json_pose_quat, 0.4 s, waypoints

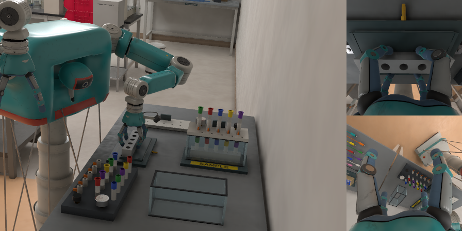R 318 -446 1171, 0 0 -100, -13 99 0, 126, tips 0 -73 123, 72 0 123, 0 72 123, -72 0 123. L 292 111 860, -2 0 -100, 92 -39 -2, 66, tips 0 40 123, 39 0 123, 0 -40 123, -40 0 123. Base. Camera 1132 -1160 1555, -44 83 -36, 87 49 8
{"right": {"position": [0.318, -0.446, 1.171], "rotation": [0.001, 0.065, -0.998, 0.002], "gripper": 0.126, "thumb": [0.000, -0.073, 0.123], "index": [0.072, 0.000, 0.123], "middle": [0.000, 0.072, 0.123], "ring": [-0.072, 0.000, 0.123]}, "left": {"position": [0.292, 0.111, 0.860], "rotation": [0.006, -0.833, -0.553, 0.007], "gripper": 0.066, "thumb": [0.000, 0.040, 0.123], "index": [0.039, 0.000, 0.123], "middle": [0.000, -0.040, 0.123], "ring": [-0.040, 0.000, 0.123]}, "base": [0.000, 0.000, 0.000]}

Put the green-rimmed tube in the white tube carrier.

{"right": {"position": [0.318, -0.446, 1.172]}, "left": {"position": [0.292, 0.111, 0.899], "gripper": 0.071, "thumb": [0.000, 0.043, 0.123], "index": [0.042, 0.000, 0.123], "middle": [0.000, -0.042, 0.123], "ring": [-0.042, 0.000, 0.123]}}
